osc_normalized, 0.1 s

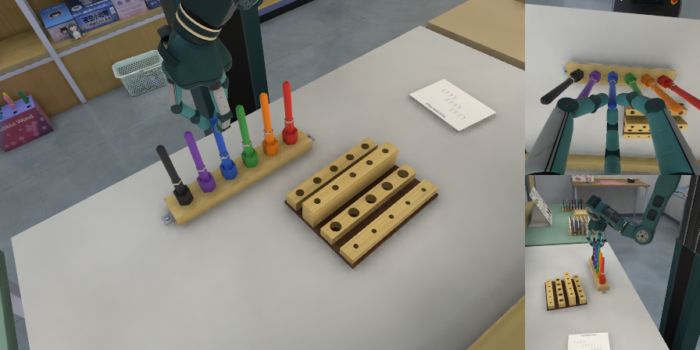R 319 -250 170, 0 0 -100, 49 87 0, 14, tips 0 -16 151, 13 8 151, -13 7 151. Camera 746 -411 546, -56 31 -77, 59 80 -11

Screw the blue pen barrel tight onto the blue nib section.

[-0.001, 0.004, 0.001, -0.008, -0.007, 0.313, 0.80, 0.000, 0.000, 0.000, 0.000, 0.000, 0.000, 0.000, 0.000, 0.000]
